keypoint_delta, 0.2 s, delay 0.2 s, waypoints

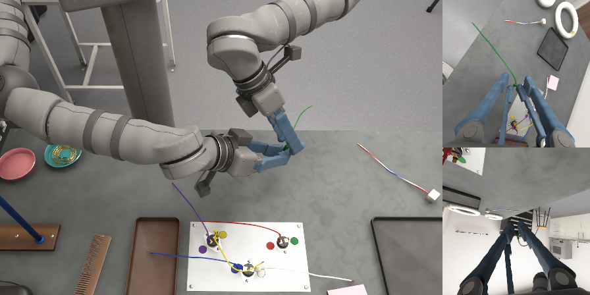R 125 669 445, 76 55 35, -55 26 79, 7. L 143 644 465, 50 85 -17, 33 -36 -87, 36. Camera 805, 0 82 57, 100 0 0

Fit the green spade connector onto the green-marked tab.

R500499500496504506503501495 L500501501488511529512486466
